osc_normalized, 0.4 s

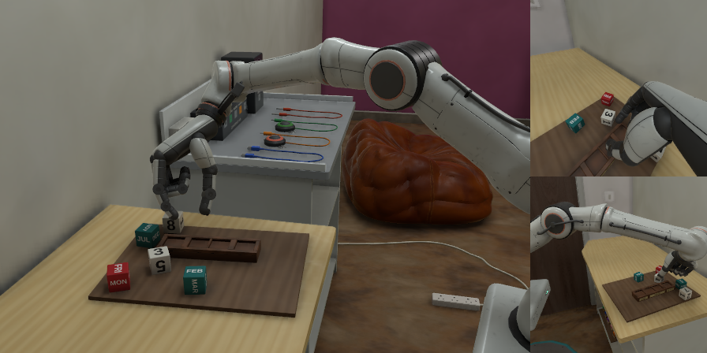R 740 6 103, -37 35 -86, 71 71 -1, 22, tips 21 36 176, 22 98 177, 9 62 104, -14 57 93, -30 55 84. Camera 165 786 562, 43 -82 -38, -89 -45 -2

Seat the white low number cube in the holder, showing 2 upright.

[0.123, 0.405, -0.065, 0.002, -0.014, -0.005, 0.61, -0.005, -0.056, 0.009, -0.011, 0.053, 0.009, 0.000, -0.002, 0.020, 0.000, 0.000, 0.019, -0.001, 0.000, 0.016]
